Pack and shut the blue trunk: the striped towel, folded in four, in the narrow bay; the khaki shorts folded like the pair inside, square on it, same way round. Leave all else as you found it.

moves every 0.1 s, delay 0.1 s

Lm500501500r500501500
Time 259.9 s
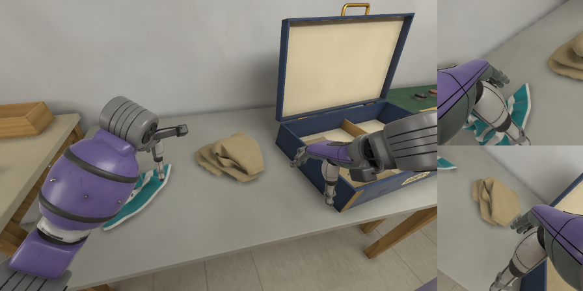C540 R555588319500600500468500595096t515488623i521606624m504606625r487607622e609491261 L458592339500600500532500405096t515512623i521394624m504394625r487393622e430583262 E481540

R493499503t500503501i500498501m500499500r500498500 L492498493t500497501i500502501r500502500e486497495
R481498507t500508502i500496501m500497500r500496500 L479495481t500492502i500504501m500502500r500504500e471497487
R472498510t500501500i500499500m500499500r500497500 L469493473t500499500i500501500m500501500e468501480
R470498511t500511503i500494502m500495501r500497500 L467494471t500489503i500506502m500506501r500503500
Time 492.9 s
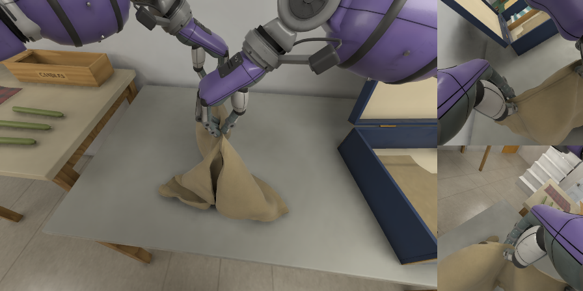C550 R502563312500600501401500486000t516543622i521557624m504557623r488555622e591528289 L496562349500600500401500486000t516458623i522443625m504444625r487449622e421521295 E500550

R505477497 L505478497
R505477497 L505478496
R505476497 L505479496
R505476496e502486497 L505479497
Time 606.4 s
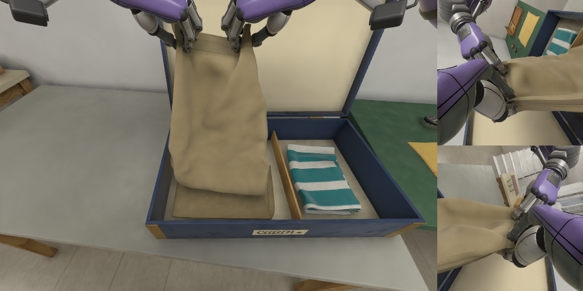C548 R512531340485578560401487491003t516542623i522559625m504560624r487555622e601523280 L482531340513579560401510508001t516459623i521443625m504443625r487448621e394516275 E500548

R501485504506500499500 L500485505506500500500i499510496m501505498
R501485504506500499500 L501485504506500499500
R500485505506500500500 L501485505506500499500
R501485505506500500500 L500485505506500499500
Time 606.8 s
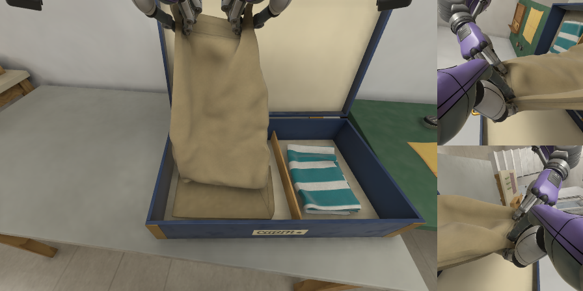C548 R512525342485573567401489490003t516542623i522559625m504560624r487555622e601520280 L483525342513573567401510509001t516459623i521444625m504444625r487449621e395514275 E500548

R501487504505500499500 L500487504505500499500
R500493502 L500492502503500500500
hold
R500500500
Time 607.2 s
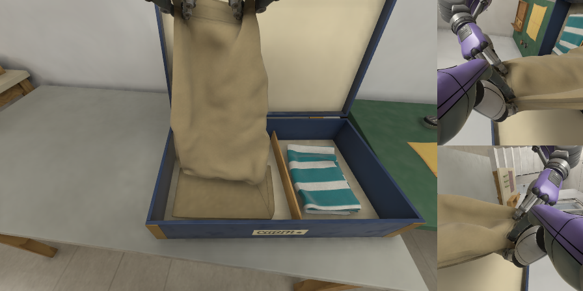C548 R512520344486569571401491490003t516542623i522559625m504560624r487555622e600519280 L483520344514569571401509510001t516459623i521444625m504444625r487449621e395513275 E500548

hold
hold
hold
hold
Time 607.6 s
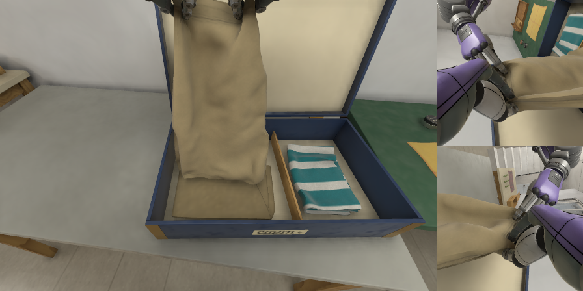C548 R512520344486569571401491490003t516542623i522559625m504560624r487555622e600519280 L483520344514569571401509510001t516459623i521444625m504444625r487449621e395513275 E500548

hold
R503494502502500500500 L503494502502500500500
R506487504504500500500 L506487504504500500500
R507484505505501500500 L507484505505500500500
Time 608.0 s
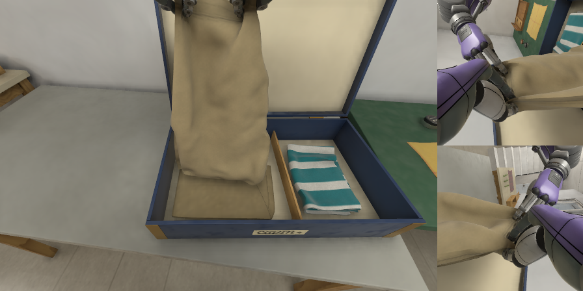C548 R514518345486567573401491489003t516542623i522559625m504560624r487555622e600518280 L484518345514567573401509510001t516459623i521444625m504444625r487449621e397512276 E500548

R507484505505500500500 L507484505505500500500e506492503
R507485505505500500500 L506485505504500500500e506490502
R507486505504500500500 L507487505504500500500
R507490506503500500500 L506491506504500500500
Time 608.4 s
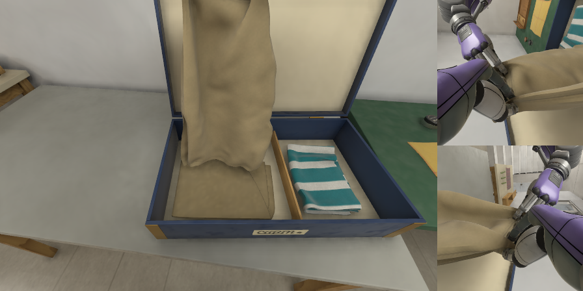C548 R517511347486562577401492489003t516542623i522559625m504560624r487555622e600517279 L487511347514562577401508511001t516459623i521444625m504444625r487449621e399509278 E500548

R506497507503500500500 L506496507503500500500
R506500507 L506499507
R506499507502500500500 L505500507502499500500
R506499507502500500500 L505499507
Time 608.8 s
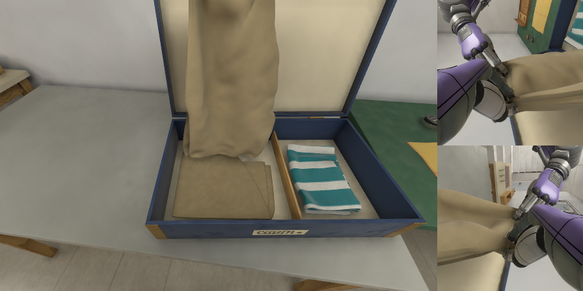C548 R519510350486559579401492489003t516542623i522559625m504560624r487555622e601518279 L489510350513559580401508511001t516459623i521444625m504444625r487449621e402508280 E500548

R505499506 L506499506502500500500
R506499507502500500500 L506499507
R505500506 L505500507502500499500
R504503504 L504502504
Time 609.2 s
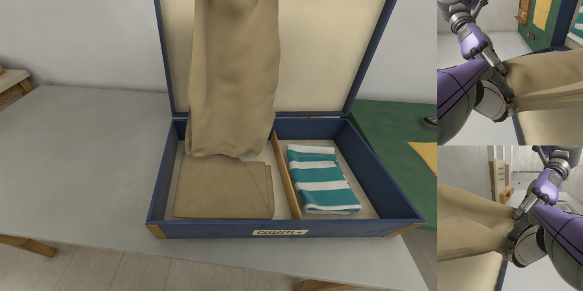C548 R522510353486557581401492488003t516542623i522559625m504560624r487555622e601519279 L492509353514557581401508511001t516459623i521444625m504444625r487449621e404508282 E500548

R502505501 L501505500500500500500
R501505499 L500506499
R500506499499500500500e503499496 L500506500499500500500
R500507500e502499498 L501506500
